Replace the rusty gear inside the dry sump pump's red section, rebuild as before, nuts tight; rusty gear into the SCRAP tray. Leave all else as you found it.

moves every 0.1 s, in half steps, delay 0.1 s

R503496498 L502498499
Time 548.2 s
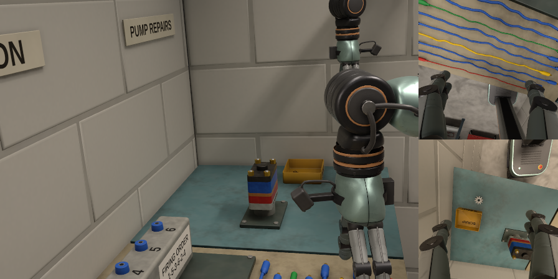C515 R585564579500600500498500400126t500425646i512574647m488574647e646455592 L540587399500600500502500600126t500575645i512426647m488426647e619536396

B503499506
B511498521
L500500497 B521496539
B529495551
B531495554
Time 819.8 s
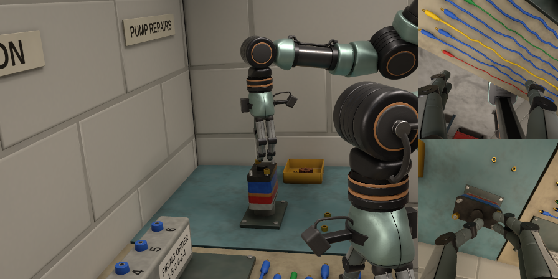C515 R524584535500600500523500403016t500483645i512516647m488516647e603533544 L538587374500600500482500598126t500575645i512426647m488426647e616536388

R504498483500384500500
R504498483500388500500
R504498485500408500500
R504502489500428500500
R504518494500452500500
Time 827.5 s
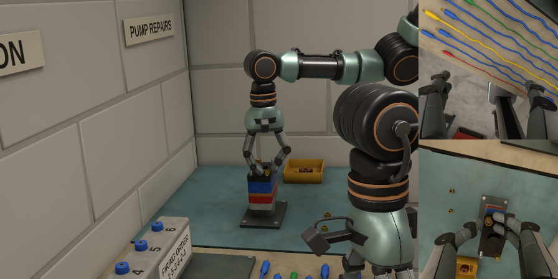C515 R524591530500600500400500493016t500483645i512516646m488516646e604536538 L538587374500600500482500598126t500575645i512426647m488426647e616536388

R502498499500386500500
R502498499500384500500
R503498501500384500500
R502498499500384500500
R502498499500386500500
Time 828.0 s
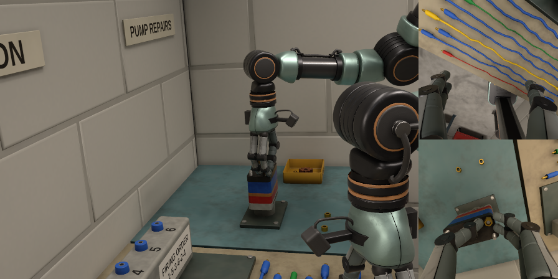C515 R524592530500600500457500410016t500483645i512516646m488516646e604536538 L538587374500600500482500598126t500575645i512426647m488426647e616536388

R502498499500386500500
R500496500500386500500
R500496500500386500500
R502498499500396500500
R502498499500412500500
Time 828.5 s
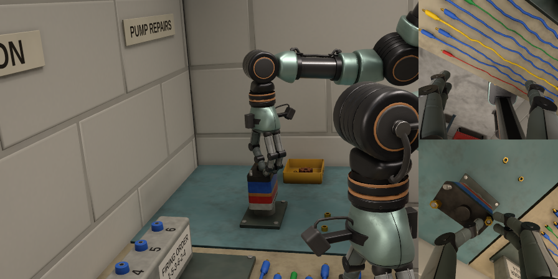C515 R524592530500600500556500417016t500483645i512516646m488516646e603536538 L538587374500600500482500598126t500575645i512426647m488426647e616536388

R502500499500440500500
R502502499498468501500
R504500498498488501500
hold
hold
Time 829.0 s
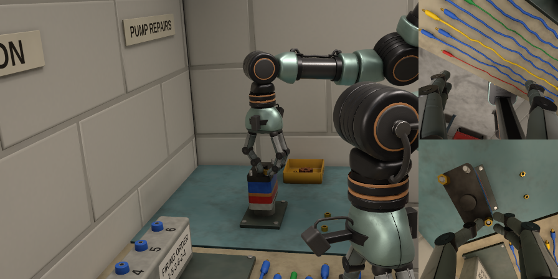C515 R524592530500600499583500444016t500483645i512516646m488516646e604536538 L538587374500600500482500598126t500575645i512426647m488426647e616536388

R502498499
Rt500503500i500497500m500497500
R502498499500502500500t500504500i500496500
R502498499500506500500i500496500m500496500
R502498499501506502500t500504500i500496500m500496500
R502498499501504502500t500499500i500496500
R504498498500504500500i500496500m500496500
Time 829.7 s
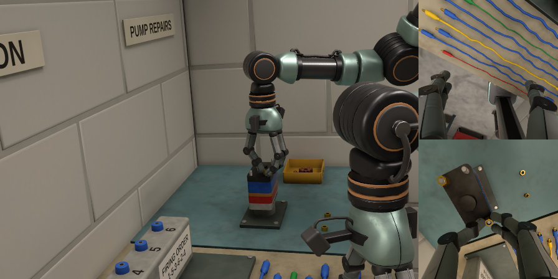C515 R524592530500600500581500441008t500487645i512511646m488512646e604536538 L538587374500600500482500598126t500575645i512426647m488426647e616536388

R504498498500510500500i500496500m500496500
R503498501500538500500i500495500
R503498501500570500500i500501500m500496500
R502496499500592500500i500501500m500496500
R502498499500608500500t500503499i500497499m500498499
